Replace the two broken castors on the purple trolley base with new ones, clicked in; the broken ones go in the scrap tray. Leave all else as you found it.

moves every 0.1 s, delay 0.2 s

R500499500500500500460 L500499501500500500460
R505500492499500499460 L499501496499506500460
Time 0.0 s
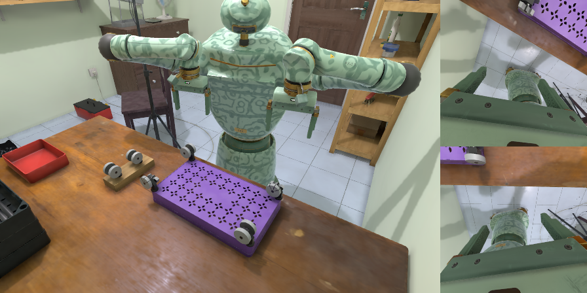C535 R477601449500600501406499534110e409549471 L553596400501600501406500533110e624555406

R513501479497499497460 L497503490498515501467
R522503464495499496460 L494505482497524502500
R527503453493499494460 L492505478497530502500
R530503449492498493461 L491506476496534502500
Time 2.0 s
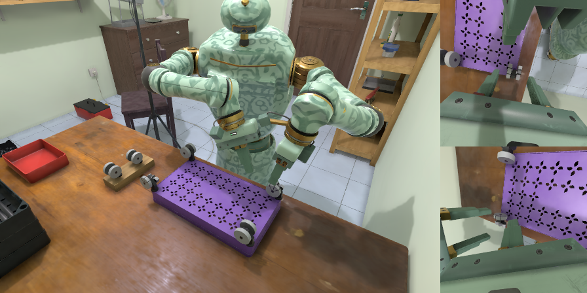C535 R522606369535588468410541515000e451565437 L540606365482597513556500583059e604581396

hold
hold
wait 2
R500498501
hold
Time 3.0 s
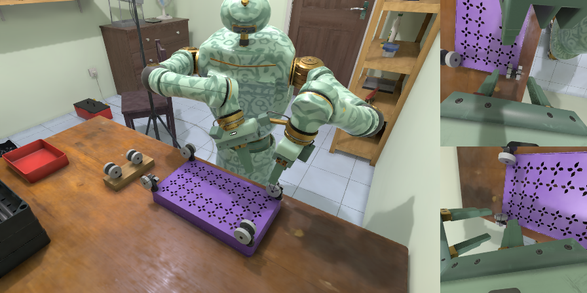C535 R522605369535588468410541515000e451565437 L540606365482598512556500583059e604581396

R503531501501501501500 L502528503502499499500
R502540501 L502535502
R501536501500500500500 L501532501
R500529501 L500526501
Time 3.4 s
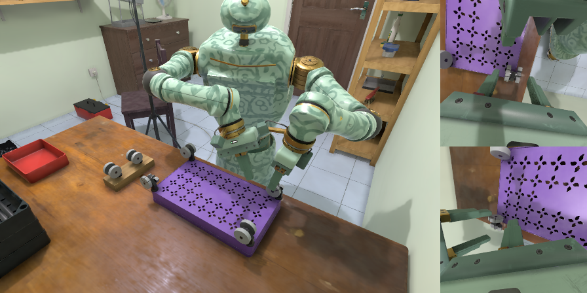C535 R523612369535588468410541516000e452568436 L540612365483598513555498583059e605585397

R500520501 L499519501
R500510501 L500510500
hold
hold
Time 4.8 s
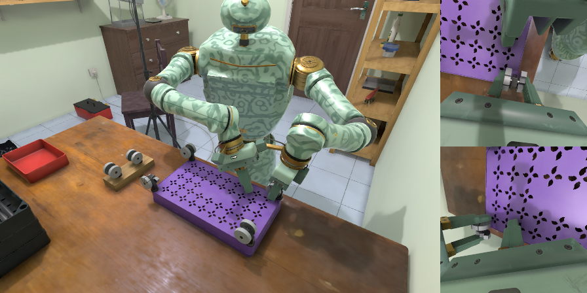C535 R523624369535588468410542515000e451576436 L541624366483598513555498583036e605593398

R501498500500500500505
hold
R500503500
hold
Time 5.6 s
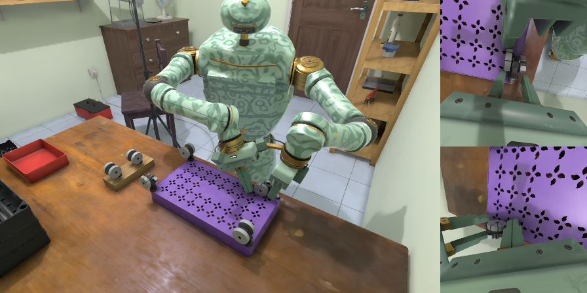C535 R523623369535588467410542515000e451575436 L540623366482598513555499583021e605593398

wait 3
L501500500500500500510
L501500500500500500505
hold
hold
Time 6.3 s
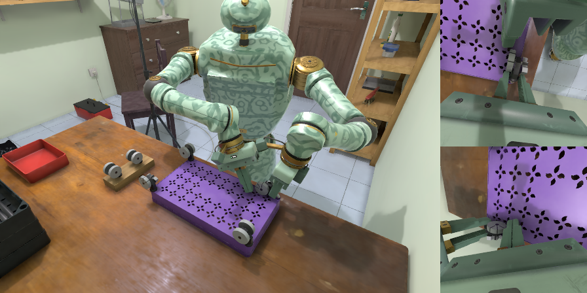C535 R523624369535588468410542515000e451575436 L541623366482598513555499583028e606593398

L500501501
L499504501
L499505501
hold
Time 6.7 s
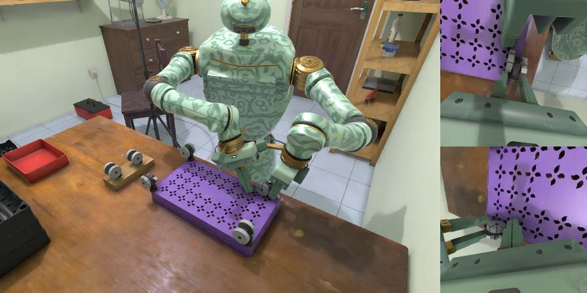C535 R523624369535588468410542515000e451575436 L541623366482598513555499583025e606593399

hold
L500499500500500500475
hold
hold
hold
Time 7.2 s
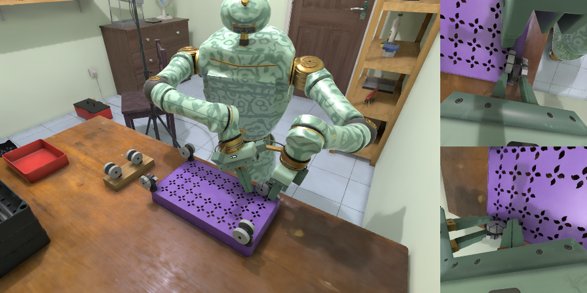C535 R523624369535588468410542515000e451575436 L540625366482598513555499583025e605594399

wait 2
L499494502
R500500500 L498488503
R500497500 L498480502
R500492500 L499473501
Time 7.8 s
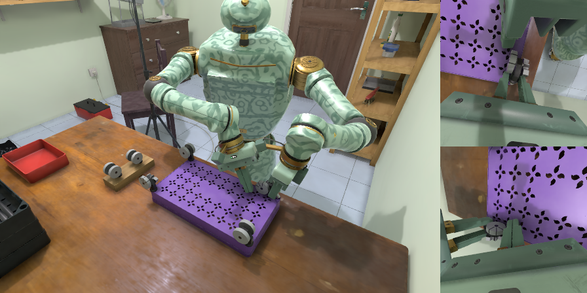C535 R523624369535588468410542515000e451575436 L540623366482598513555499583020e605593399

R500476500 L500464501
R500461501 L500458502
R500459502 L500461502
R500468501 L500470501
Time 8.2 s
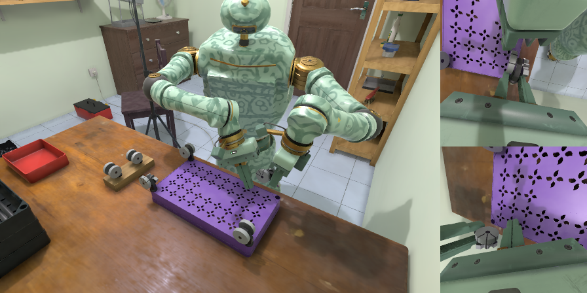C535 R523620369535588468410541516000e451573436 L540614366482598513555499583020e605585397

R500482500 L500483500
hold
hold
hold
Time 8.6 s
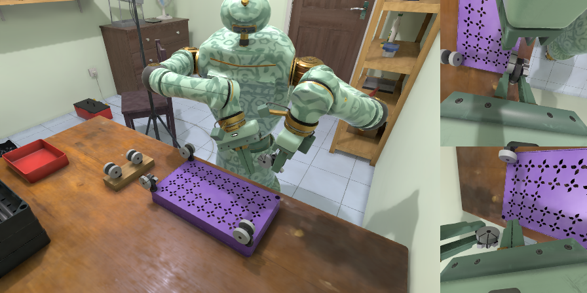C535 R523606369535588467410541515000e452565437 L540601366482598513555499583020e605576395

R501499501
L501499499500499500500
L504499487499495499500
L507499473498489497500
L510499460497484496500
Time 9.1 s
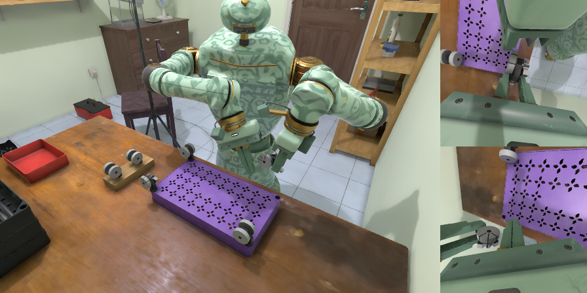C535 R523606369535588468410541515000e452565437 L540601366482598513555499583020e605575395

L512499452496481495500
L514499449496479494500
L513499450496480494500
L511499459497483495500
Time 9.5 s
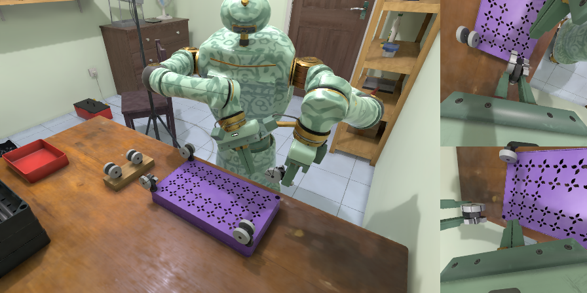C535 R523606369535588467410541515000e452565437 L543601351485599508537498593020e599573394

L509498469498487496500
L505498483498492498500
L502498494
hold
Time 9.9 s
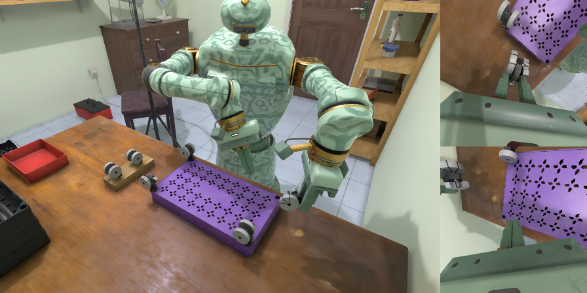C535 R523606369535588467410541515000e452565437 L548601334492600503514499599020e586568393

hold
hold
B501499496
B502497489
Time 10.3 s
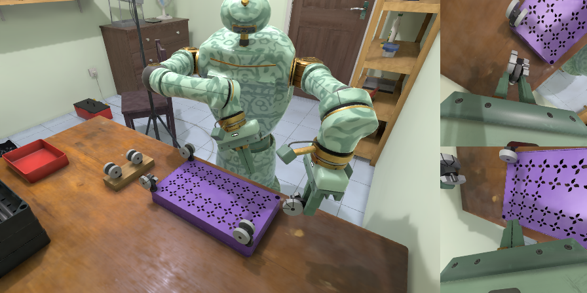C535 R523606369535588468410541515000e452565437 L549601332492600501511500599020e585567393

B504495481
B505492474
B507490466
R499499501 B508488459
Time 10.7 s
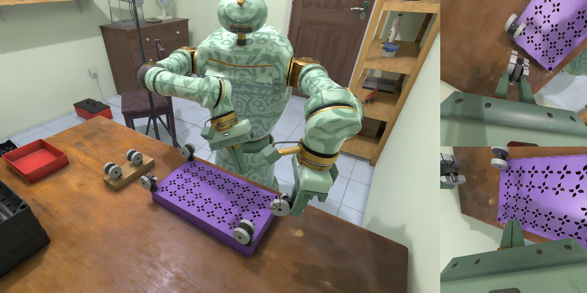C535 R516606369534588466411541519000e448565439 L540601332492600501515500599020e580567391

B510487453
B511485447
L500499501 B511484442
B512482438
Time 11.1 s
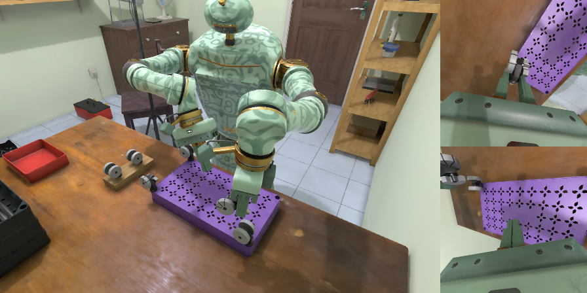C535 R490606372529588462414541530000e433565448 L509601332492600502527500596020e559567386

B513481435
B513480432
B513480430
B514480430
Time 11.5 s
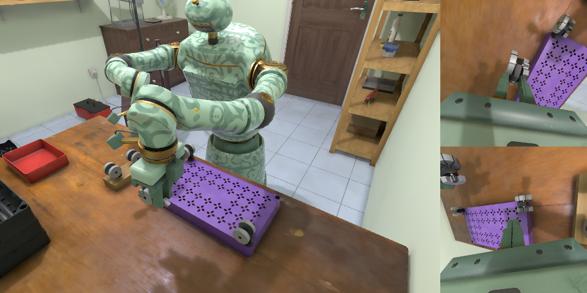C535 R459606380523588458420541543000e412565467 L471601337493600503541500591020e525567383

B514480430
B513480431
B513480433
B513481436
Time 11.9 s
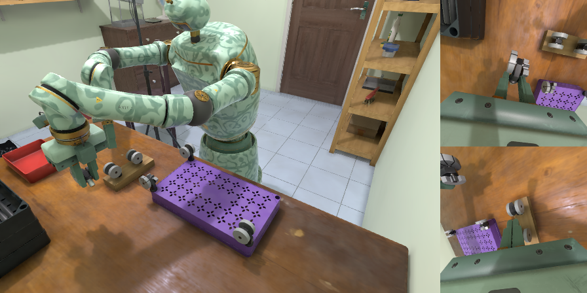C535 R420606398514588454430541558000e392565492 L424601353494600505559500581020e486567388

B512483440
B511484445
B510486451
B508487457
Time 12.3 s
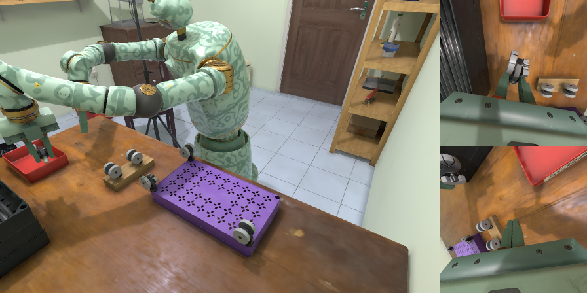C535 R386607423505588452443542571000e379565518 L380601379495600506574500567020e452567398

B507489463
B506492470
B505494477
B503496486
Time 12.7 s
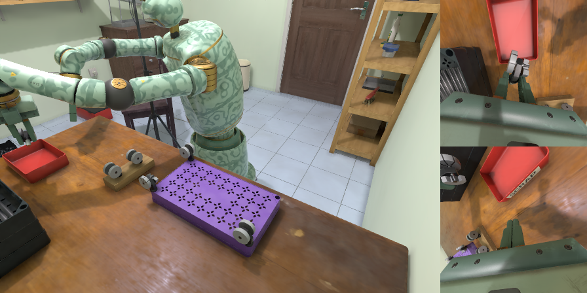C535 R369606442499588452452542577000e372565538 L358601398496600506582500558020e430567410

B501498494
hold
hold
hold
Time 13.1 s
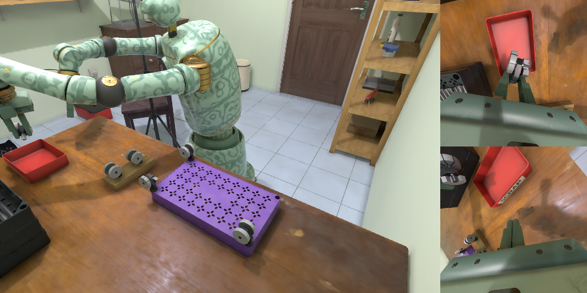C535 R364606447497588452455542579000e371565545 L352601404496600507584500555020e422567414

hold
hold
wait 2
L501507506500494500500
L501516511500488500500
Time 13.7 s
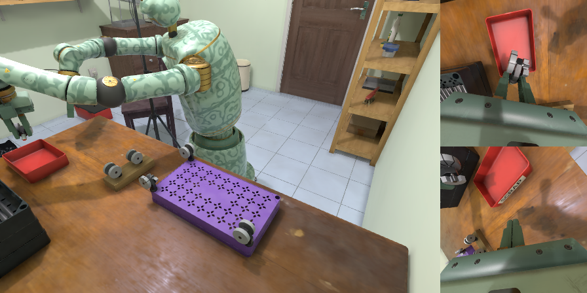C535 R364606447497588452455541579000e371565545 L352601404496600507584500555020e422567414

L501527508500490500500
L500533503
L500536501
L500537500
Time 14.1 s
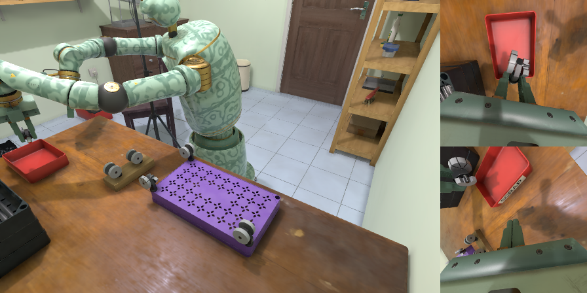C535 R364606447497588452455541579000e371565545 L352606407495600506578500563020e424572412

L501536500
L500535500
L500529500
L500521500
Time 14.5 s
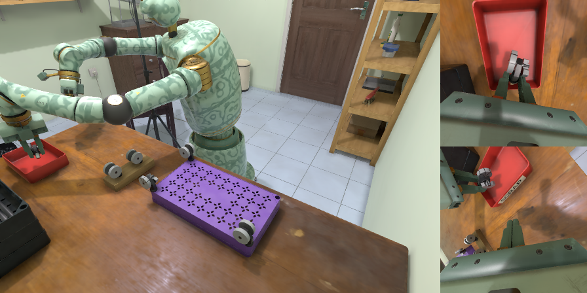C535 R364606447497588452455541579000e371565545 L352623407495600506577500564020e425581411

L501511500
L501505501500500500512
hold
hold
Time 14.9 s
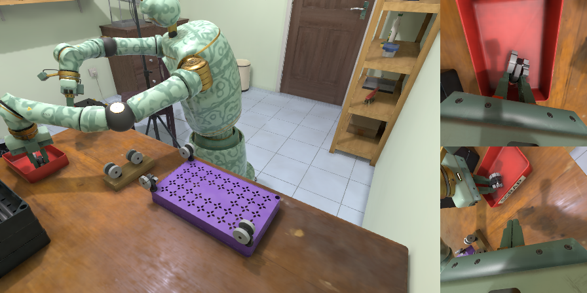C535 R364606447497588452455541579000e371565545 L352633407495600506577500564020e426586411

hold
hold
hold
L501482500
L501463500
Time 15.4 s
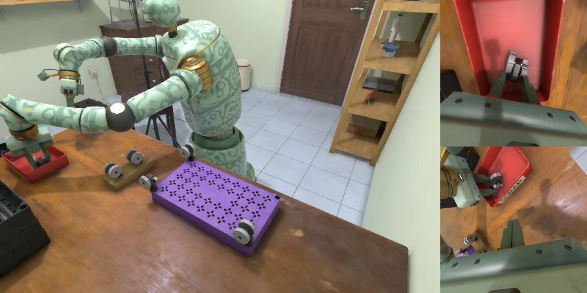C535 R364606447497588452455541579000e371565545 L352633407495600506577500564032e426586411

L503447500500499501500
L507443499500495500500
L522454495500484499500
L537470491500472499500
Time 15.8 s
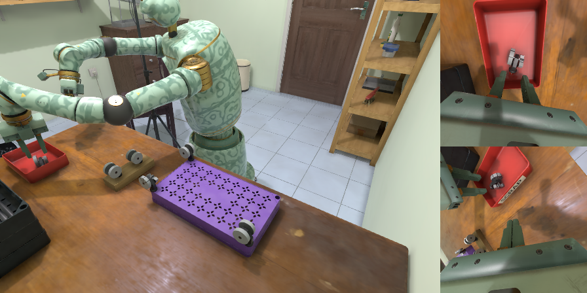C535 R364606447497588452455541579000e371565545 L352621407495600506576500564032e426580410

L548487488500464498500
L551497488501461498500
L552501488501461498500
L552501488501461497528
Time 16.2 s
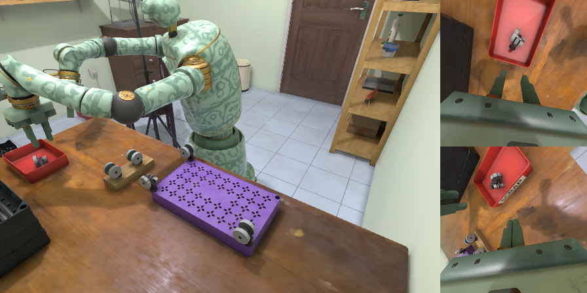C535 R364606447497588452455541579000e371565545 L365607403494600503550501586032e437573400

L552501488501461497500
L552501488502460498500
L552501488502460498500
L551501489502461497500
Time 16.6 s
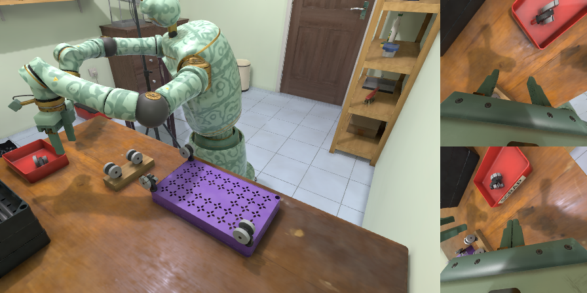C535 R364606447497588452455542579000e371565545 L388607398496600499490501599060e457570390

L550501489502462497500
L549501489502463498500
L541500491502469499500
L530500493502477499500
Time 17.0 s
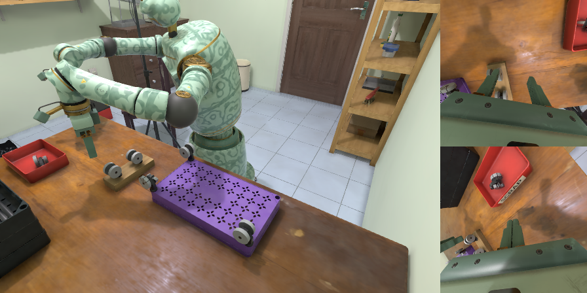C535 R364606447497588452455542579000e371565545 L408607393499600499439500579060e477568386

L517500496501486499500
L508501499500493499500
L503500500
hold
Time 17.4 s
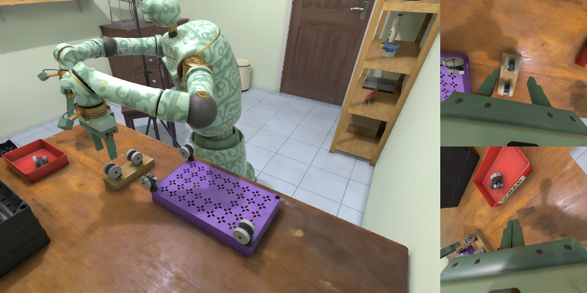C535 R364606447497588452455541579000e371565545 L419607390499600500419500559060e490569387

hold
hold
L503514500500499500500
L505530499501498500500
L504539499
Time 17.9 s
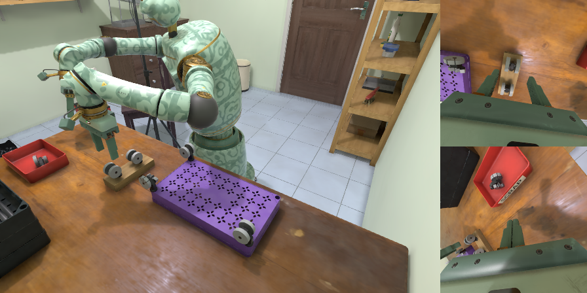C535 R364606447497588452455541579000e371565545 L419607390500600500418500558060e490569387

L501538500
L501532501
L501524500
L501512500
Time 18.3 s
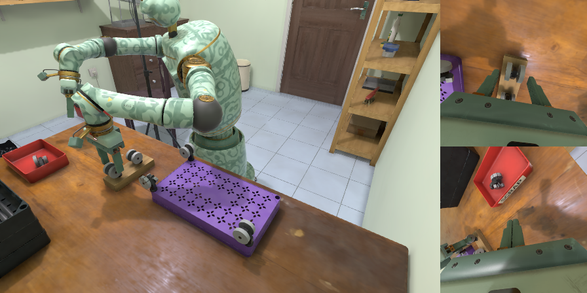C535 R364606447497588452455541579000e371565545 L421621389500600501417500556060e493572387

L500504500
hold
L500499501499500500460
L501499501500500500460
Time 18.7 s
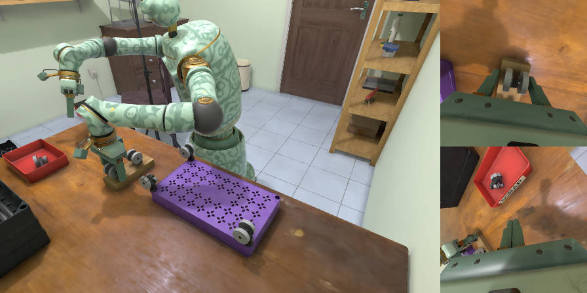C535 R364606447497588452455541579000e371565545 L421628389500600501417500556060e493573387

L501499500500500500460
L501499500500500500490
L500499500500500500490
L500499501500500500490
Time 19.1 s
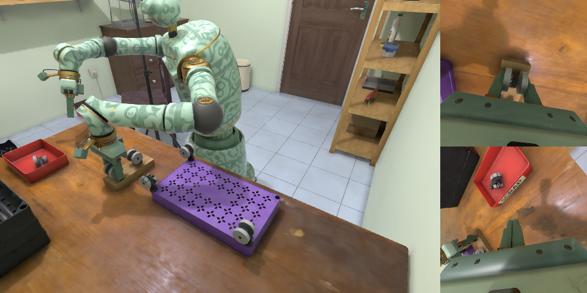C535 R364606447497588452455541579000e371565545 L421628390500600501417500556036e493573387

hold
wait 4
L501489500
L501478500
L501465501
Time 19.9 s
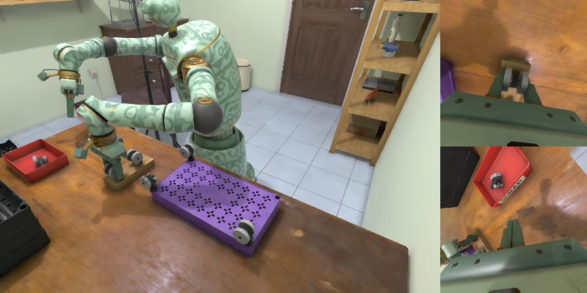C535 R364606447497588452455541579000e371565545 L421628390500600500417500556036e493573387

L501457502
L500452506500502500500
L499453512500504500500
L497466520500506500500
